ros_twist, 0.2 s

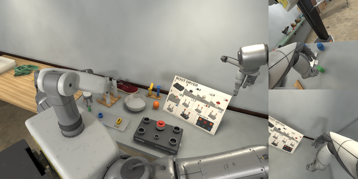R 721 -290 519, 0 0 -100, 100 -8 0, 69, tips 12 8 134, 26 93 135, 7 94 135, -11 43 71. L 417 603 85, 1 0 -100, 43 90 0, 36, tips 14 -25 134, 25 -77 135, 7 -77 135, -11 -44 72. Base. Camera -64 -377 993, 58 55 -60, 69 -73 -1

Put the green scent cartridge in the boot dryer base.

right_twist: {linear: {x: 0.000, y: 0.000, z: 0.000}, angular: {x: 0.00, y: 0.00, z: 0.00}}
right_gripper: {position: 0.070}
right_thumb: {thumb_x: 0.000, thumb_y: 0.000, thumb_z: 0.000}
right_index: {index_x: 0.000, index_y: 0.000, index_z: 0.000}
right_middle: {middle_x: 0.000, middle_y: 0.000, middle_z: 0.000}
right_ring: {ring_x: 0.000, ring_y: 0.000, ring_z: 0.000}
left_twist: {linear: {x: 0.007, y: 0.006, z: -0.046}, angular: {x: 0.00, y: 0.00, z: 0.00}}
left_gripper: {position: 0.036}
left_thumb: {thumb_x: 0.000, thumb_y: 0.000, thumb_z: 0.000}
left_index: {index_x: 0.000, index_y: 0.000, index_z: 0.000}
left_middle: {middle_x: 0.000, middle_y: 0.000, middle_z: 0.000}
left_ring: {ring_x: 0.000, ring_y: 0.000, ring_z: 0.000}
cmd_vel: {linear: {x: 0.000, y: 0.000}, angular: {z: 0.00}}
